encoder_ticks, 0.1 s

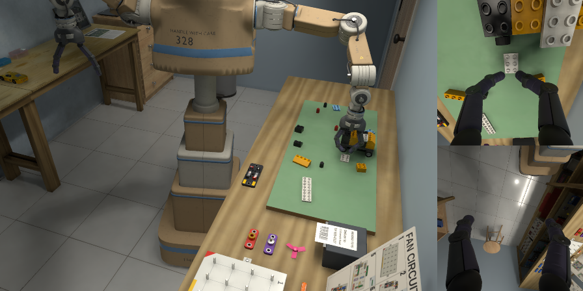R joints -37 147 45 86 -84 42 37, 404 -369 404, 0 0 -100, 0 100 0, 126, tips 0 -74 146, 0 74 147. L joints 90 77 -123 80 -57 5 -12, 283 589 73, -1 0 -100, 28 96 0, 18, tips 0 17 146, 0 -17 146. Torso joints 587. Base. Camera 1495 220 892, -82 -9 -57, -11 99 0
1624,3716,2555,3023,1097,2525,2473,126,0,-74,146,0,74,147,3070,2921,653,2958,1395,2111,1915,18,0,17,146,0,-17,146,587,0,0,2048

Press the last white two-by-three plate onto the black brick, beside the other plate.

1624,3716,2555,3023,1097,2525,2473,126,0,-74,146,0,74,147,3060,2919,652,2952,1409,2110,1914,17,0,17,146,0,-17,146,587,0,0,2048
